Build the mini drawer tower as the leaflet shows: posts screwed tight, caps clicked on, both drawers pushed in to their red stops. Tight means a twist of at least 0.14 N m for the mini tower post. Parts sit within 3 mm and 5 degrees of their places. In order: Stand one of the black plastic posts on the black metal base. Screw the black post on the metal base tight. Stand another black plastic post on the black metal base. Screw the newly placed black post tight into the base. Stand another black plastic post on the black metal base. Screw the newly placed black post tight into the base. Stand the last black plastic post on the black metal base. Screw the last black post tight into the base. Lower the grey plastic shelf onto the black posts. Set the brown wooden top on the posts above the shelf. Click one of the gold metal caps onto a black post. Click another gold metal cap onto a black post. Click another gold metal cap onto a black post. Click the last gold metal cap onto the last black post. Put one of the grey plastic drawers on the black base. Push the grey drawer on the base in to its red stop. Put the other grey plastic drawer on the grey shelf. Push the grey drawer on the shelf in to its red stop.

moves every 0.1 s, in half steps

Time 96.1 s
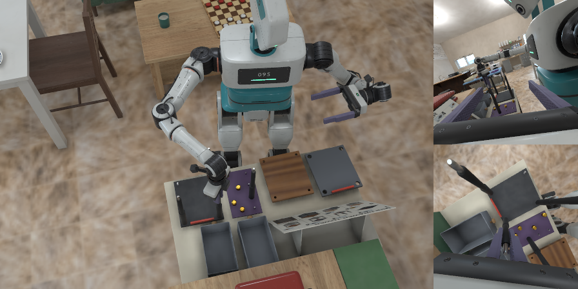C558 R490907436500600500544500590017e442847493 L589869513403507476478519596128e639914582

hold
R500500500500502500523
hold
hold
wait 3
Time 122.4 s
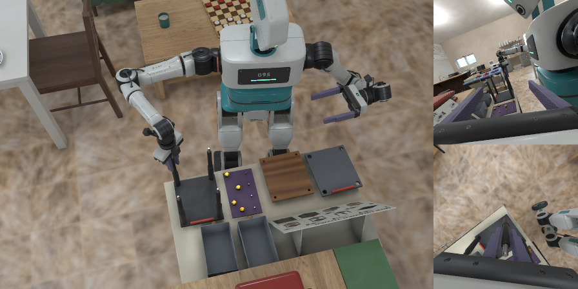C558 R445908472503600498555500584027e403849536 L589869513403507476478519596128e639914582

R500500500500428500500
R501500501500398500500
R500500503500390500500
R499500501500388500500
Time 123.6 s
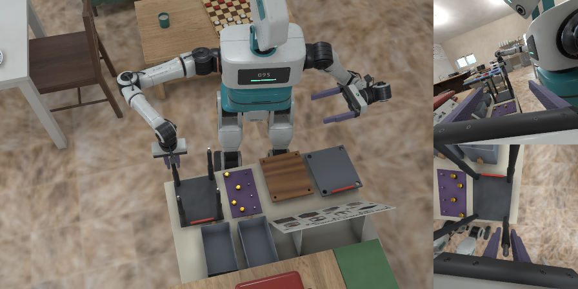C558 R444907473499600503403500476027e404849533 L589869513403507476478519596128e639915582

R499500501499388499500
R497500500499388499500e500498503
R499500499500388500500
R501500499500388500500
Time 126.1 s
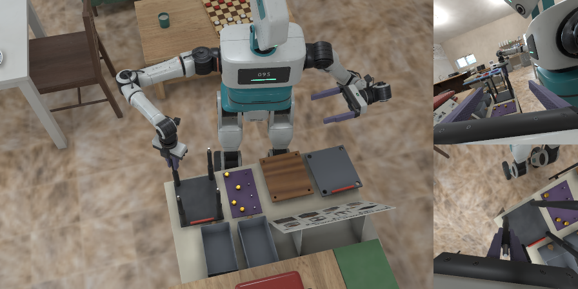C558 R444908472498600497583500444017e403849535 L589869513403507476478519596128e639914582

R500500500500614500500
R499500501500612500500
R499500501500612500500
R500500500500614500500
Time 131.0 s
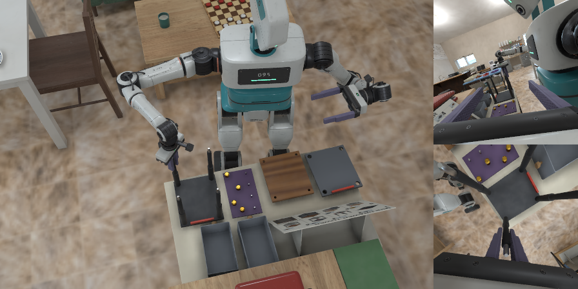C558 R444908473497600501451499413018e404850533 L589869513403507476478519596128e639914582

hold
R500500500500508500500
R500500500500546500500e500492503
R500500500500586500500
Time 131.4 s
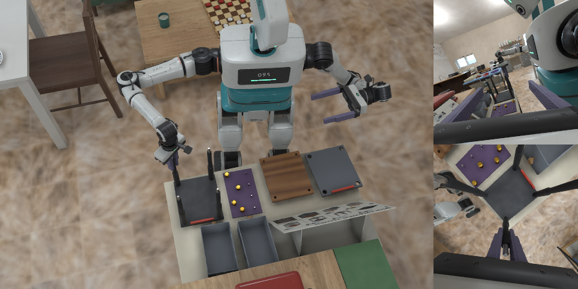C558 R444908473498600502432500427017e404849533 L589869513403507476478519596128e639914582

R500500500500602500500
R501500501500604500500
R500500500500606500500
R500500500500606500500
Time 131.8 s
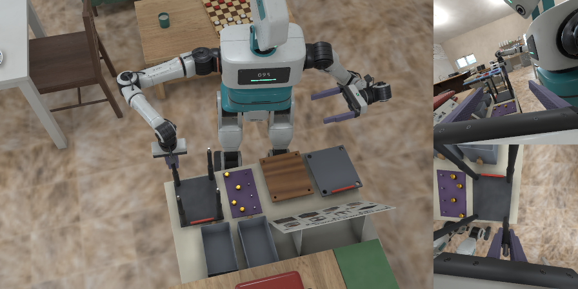C558 R444908473500600503401500487017e404849533 L589869513403507476478519596128e639914582

R501500499500606500500
R501500499500606500500e500496503
R501500499500604500500
R500500500500604500500
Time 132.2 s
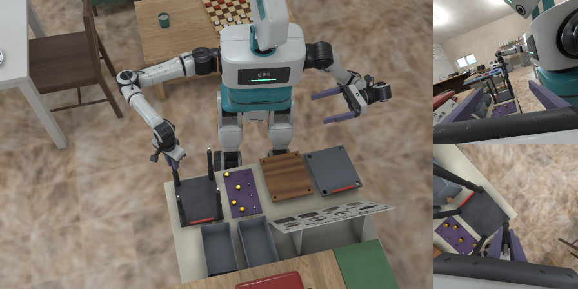C558 R445908473502600502428500570017e403849534 L589869513403507476478519596128e639914582

R500500500500606500500
R501500499500606500500
R500500500500606500500
R500500500500608500500e500494506
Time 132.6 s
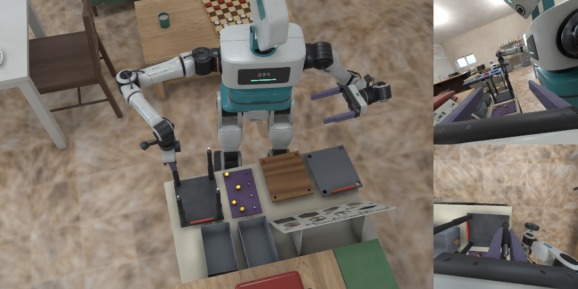C558 R445908473503600500500500600018e403850535 L589869513403507476478519596128e639914582

R499500499500608500500
R499500499500600500500
R500500500501562499500
R500500500500522500500
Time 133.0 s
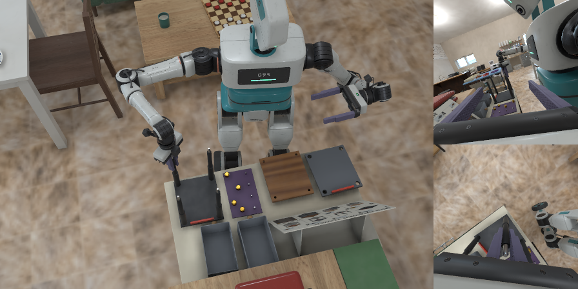C558 R445908472503600498554500584018e403849536 L589869513403507476478519596128e639914582

R500500500500504500500
hold
R500500500500502500523
hold
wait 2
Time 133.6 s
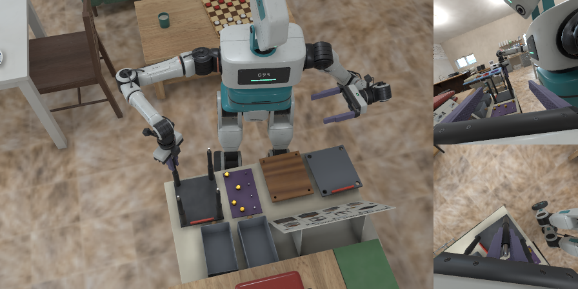C558 R445908472503600498555500584020e403849536 L589869513403507476478519596128e639914582

hold
hold
R500500500500502500460
R500500500500514500500
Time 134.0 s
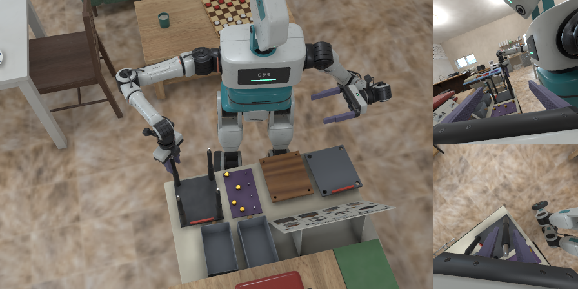C558 R445908472503600498555500583040e403849536 L589869513403507476478519596128e639914582

R500500500500526500500
R500500500500520500500
hold
hold
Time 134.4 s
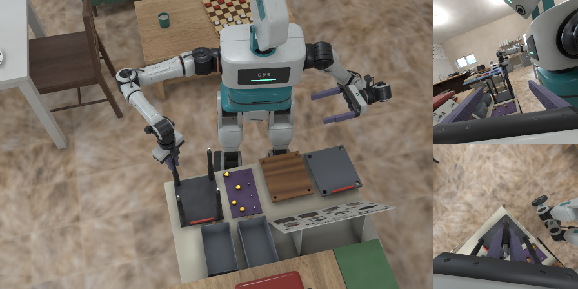C558 R445908472503600498566500575017e402849537 L589869513403507476478519596128e639914582

hold
hold
R500500500500500500523
hold
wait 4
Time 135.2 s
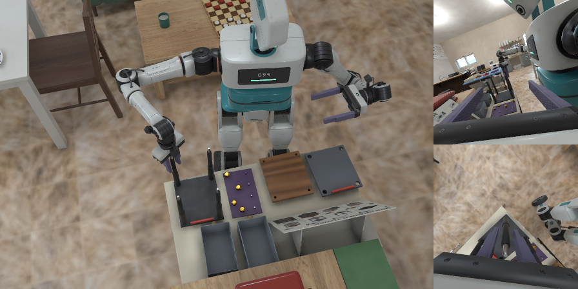C558 R445908472503600498566500575040e402849537 L589869513403507476478519596128e639914582

hold
hold
R500490500 L503502500501500501469
R500472500 L508508500505500503500
R500448500 L513512499508498503460
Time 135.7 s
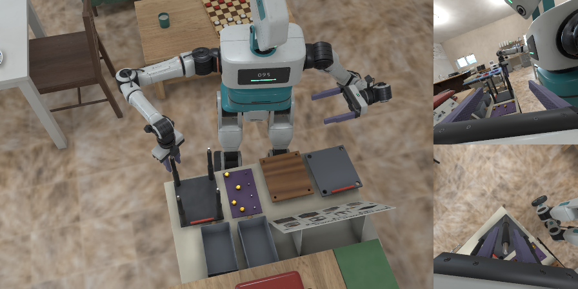C558 R445905472503600498566500575040e403849536 L590869513403506477478517596128e639915583

R501424499 L513512499508498503460
R497406500501498501500 L513512499508498503460
R490398501501492504500e509468484 L514512498510498505460
R475412499500476508500 L519518497512498505460
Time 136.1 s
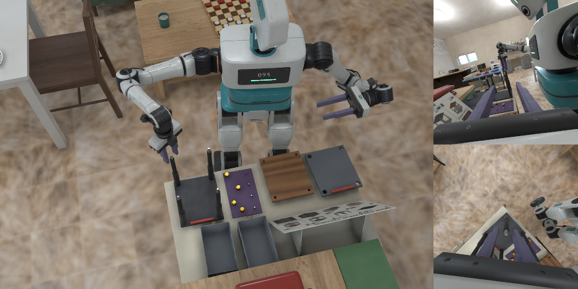C558 R444886472501600498564501577040e404844533 L593872512403505475476510597048e638915585

R453442499498456515500 L527526497519498507476
R438464499496442520500 L533534498525496510500
R431474498495438521500 L538538498526496511500
R432476496494436524500 L543542497529496511500
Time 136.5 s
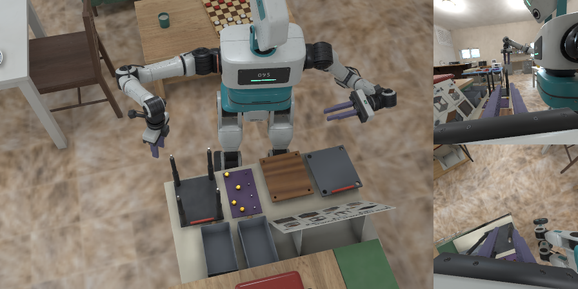C558 R431875472490599493528510595040e404842535 L600879512404502474473491596024e637914590

R435476497494436524500e490494531 L547544495532494512500
R437474495494438524500e488498535 L547546495533494513500
R437474495496438522500 L544544495530494513500
R437476495496436522500 L541544495529496511500
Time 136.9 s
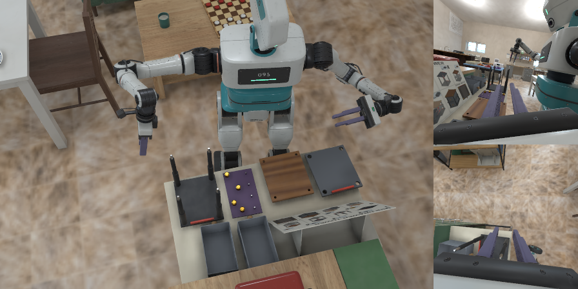C558 R417870471479596482479514597040e401842542 L610889511405499470472466590024e638911594

R438476494495436521500 L544546495532496512500
R438474494493438522500 L553552493536494513500
R438474494494438524500 L563566492543492518500
R441474494496438522500 L570578491551492521500
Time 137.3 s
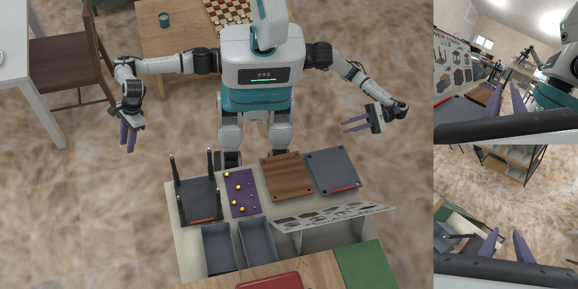C558 R403864470476591467435510575040e399846550 L622901510406496465474439575024e641908594

R444474494495438521500 L573588488555492523500
R452478495495446518500 L567590485555490523500e545468484
R465484497496460514500 L556588485551490518500e542470478
R477490499498476510500 L543580485543492515500
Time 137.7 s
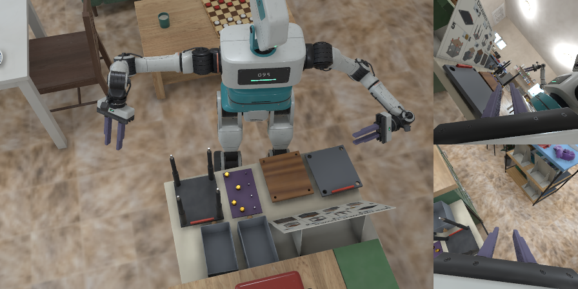C558 R393860469480587455410502543040e398848556 L636921507410496458484411543024e650903590

L529566487536494513500
R499500499499498501500 L519566485535494512500
L515578481539494513500
L514576482537494515500
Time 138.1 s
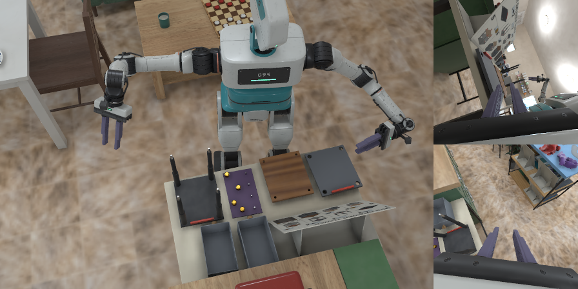C558 R392859469481586454408500539040e398849557 L641936504412498453494401515024e651904581

L509560486531494510500
L505538490521496505500
hold
hold
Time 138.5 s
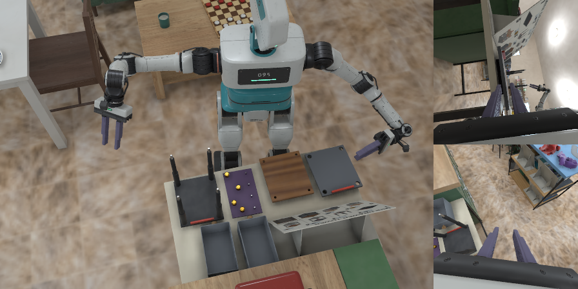C558 R392859469481586454408500539040e398849557 L643945502413500450500400500024e651906575

L500500500
hold
L493500495
L481502490
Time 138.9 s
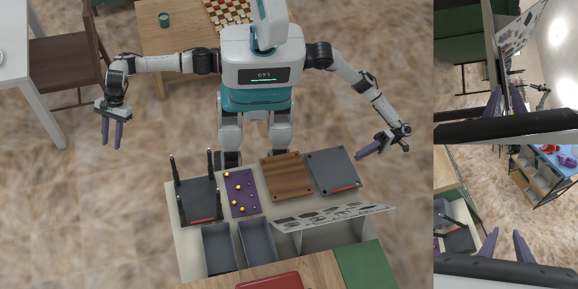C558 R392859469481586454408500539040e398849557 L642945501413500450500400500024e651906575

L470502484
L463500480
L462500478
L462500478
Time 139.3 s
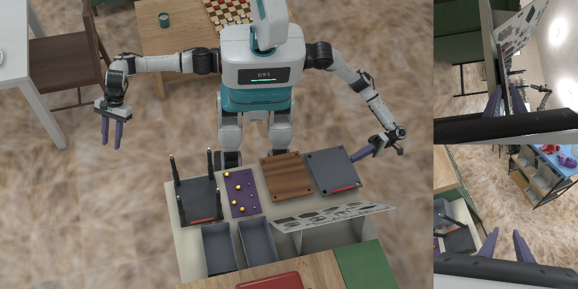C558 R392859469480586454408500539040e398849557 L635945497413500450500400500024e649908578

L464500478
L468500483
L478500487
hold
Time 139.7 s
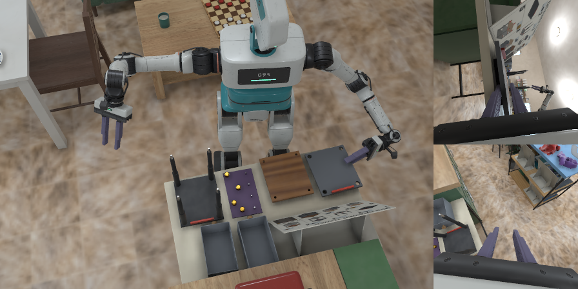C558 R392859469481586454408500539040e398849557 L628945493413500450500400500024e646909579

hold
L500500500
hold
L500500500499500501476
hold
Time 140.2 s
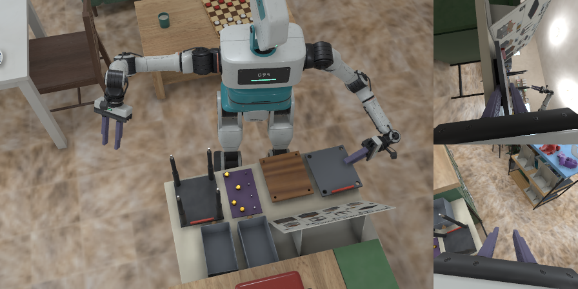C558 R392859469481586454408500539040e398849557 L628945493413500450500400500024e646910579

hold
hold
hold
hold
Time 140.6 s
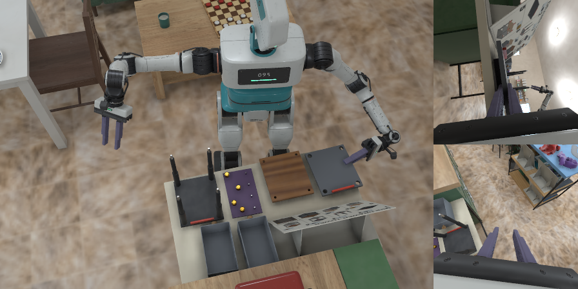C558 R392859468481586454408500539040e398849557 L628946493413500450500400500011e646910579

hold
hold
hold
hold
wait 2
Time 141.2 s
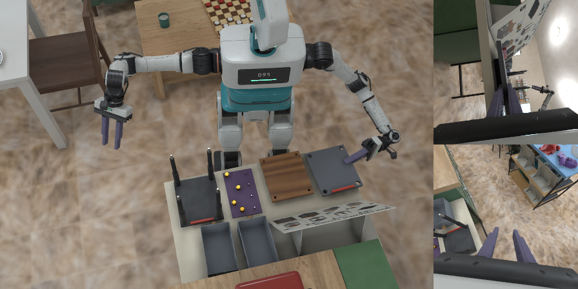C558 R392859468481586454408500539040e398849557 L628946493413500450500400500012e646910579

L499478501
L494458500
L480448496
L464448492
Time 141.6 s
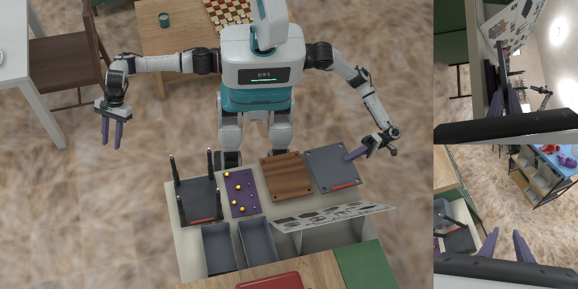C558 R392859468480586454408500539040e398849557 L625937492413501450499400500012e647908584

L454454490e489502526
L451464490e486506520
L451468490499502501500e489504515
L447466489
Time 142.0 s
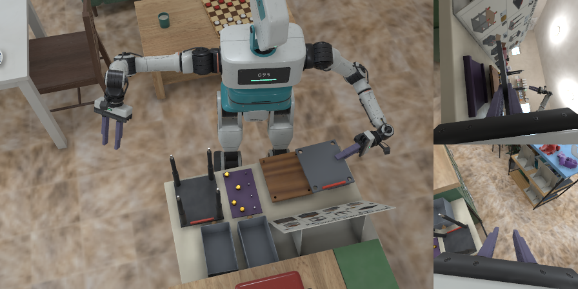C558 R392859469480586454408500539040e398849557 L614929490413501451499400500012e645907590

L438460485
L433456485
L437458487
L445464490
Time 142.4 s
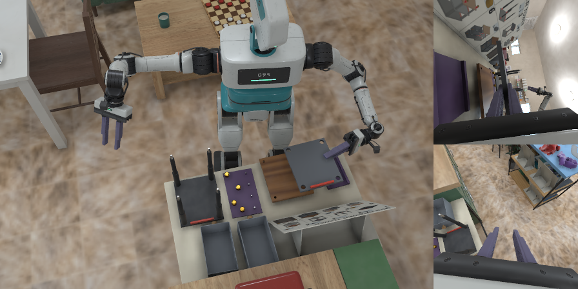C558 R392859468480586454408500539040e398849557 L600921487413501451499400500012e644907592

L450466489
L448466487499502501500
L450468489
L454468490
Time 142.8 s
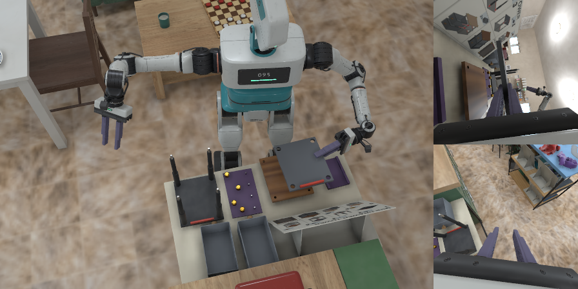C558 R392859468480586454408500539040e398849557 L589914484413501451499400500012e644908592

L454470490500502503500
L454470490
L451468490
L447466489
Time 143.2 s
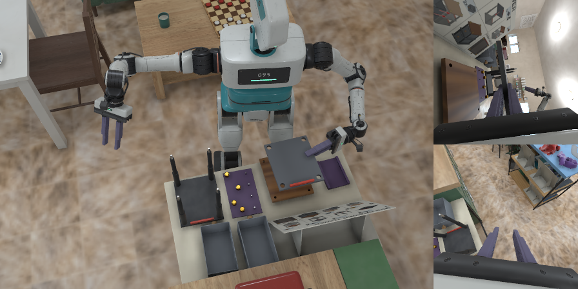C558 R392859468480586454408500539040e398849557 L578907482412501452499400500012e645908589

L448466487
L450466489
L450468489499502501500e502508472
L452468489
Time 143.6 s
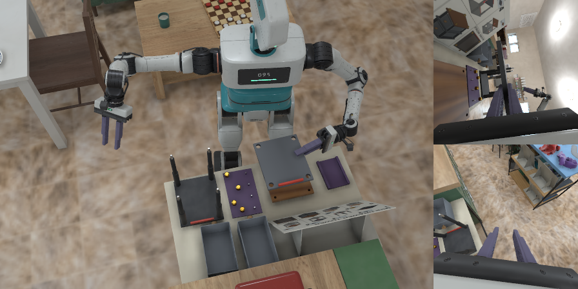C558 R392859469480586454408500539040e398849557 L566900479412501453499400500012e647908583

L452468489
L452468489
L452470489
L450470489
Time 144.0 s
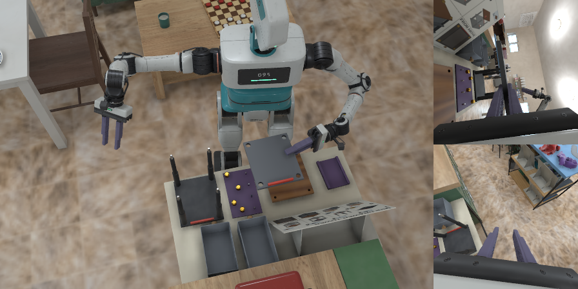C558 R392859468480586454408500539040e398849557 L556893476412501453499400500012e649908575

L440464487
L430458482500502500500e497502422
L415452480e477514405
L402448478499502501500e443534401
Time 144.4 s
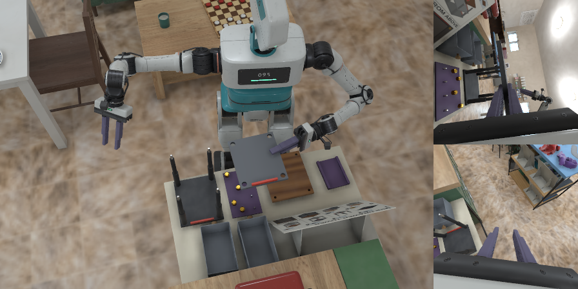C558 R392859468480586454408500539040e398849557 L539884472411502453498400500012e648908558

L399450478e414546410
L406460479
L422474484500502503500
L434484487
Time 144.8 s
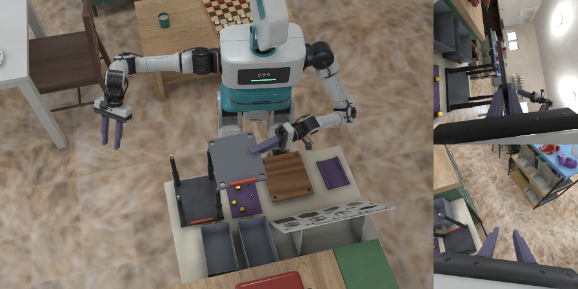C558 R392859468480586454408500539040e398849557 L520877468411501455499400500012e629917541

L429490483
L419492481
L422492484
L434494487499502501500e442502474
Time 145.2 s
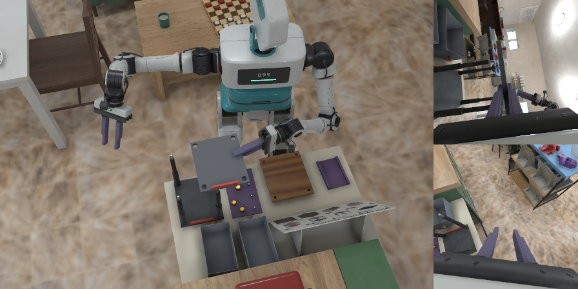C558 R392859468480586454408500539040e398849557 L503876465411501455499400500012e611920534

L444496488e453498478
L447498489e451498485
L445498490e451498487
L447498491
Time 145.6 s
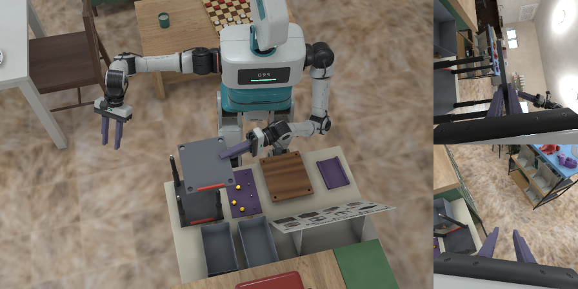C558 R392859468480586454408500539040e398849557 L491875462410501455499400500012e601920530

L444498488
L444500488
L459516494
L482526498
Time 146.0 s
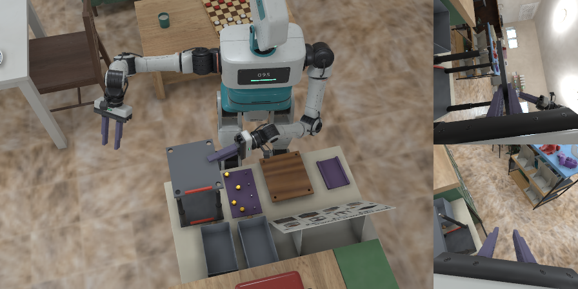C558 R392859468480586454408500539040e398849557 L481878460410501455499400500012e591919528

L496520498
L500506500
hold
hold
